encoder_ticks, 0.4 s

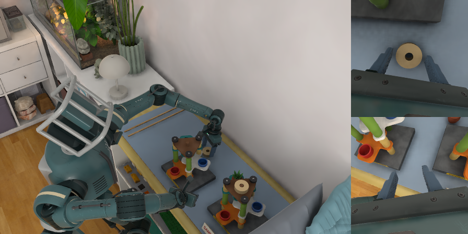R joints 118 3 -140 103 -101 -4 36, 436 105 126, 15 69 -71, 98 -22 0, 53. L joints 73 64 -87 72 -85 85 -136, 453 453 37, -16 -13 -98, -61 79 0, 70. Torso joints 321. Base. Camera 654 -850 1480, -20 71 -68, 97 24 -3
3395,2084,459,3222,903,2004,2459,53,2880,2781,1060,2869,1084,3014,504,70,321,0,0,2048

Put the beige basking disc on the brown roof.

3395,2084,459,3222,903,2004,2459,53,2867,2773,1058,2857,1083,2998,497,63,321,0,0,2048
